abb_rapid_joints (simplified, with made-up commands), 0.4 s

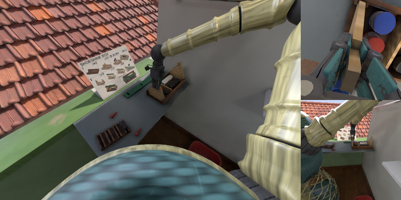R joints 129 28 47 112 -62 -60 16, 670 -72 136, 0 1 -100, 74 -68 0, 12. Torso joints 644. Base. Camera 128 -4 609, 66 -3 -76, -5 -100 0
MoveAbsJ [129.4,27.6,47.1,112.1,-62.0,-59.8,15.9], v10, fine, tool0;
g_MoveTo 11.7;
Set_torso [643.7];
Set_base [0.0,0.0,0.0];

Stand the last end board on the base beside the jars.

MoveAbsJ [129.2,27.4,47.0,112.0,-62.2,-59.5,16.0], v10, fine, tool0;
g_MoveTo 6.8;
Set_base [0.1,0.0,0.0];
